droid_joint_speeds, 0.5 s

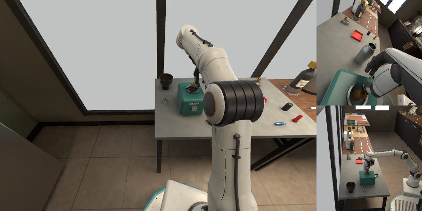R joints -22 32 62 -77 122 64, 673 110 188, -1 0 -100, 8 -100 0, 30, tips 20 45 175, 34 96 178, 9 96 178, -14 57 94, -30 55 84. Torso joints 345. Base. Camera 18 181 633, 66 21 -72, 30 -95 0

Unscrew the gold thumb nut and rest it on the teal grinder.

[-0.06, 0.22, -0.35, -0.15, 0.23, -0.16, 0.73, -0.004, -0.011, 0.003, 0.000, 0.000, 0.000, 0.000, 0.000, 0.000, 0.000, 0.000, 0.000, 0.000, 0.000, 0.000, 0.000, 0.000, 0.000, 0.000]
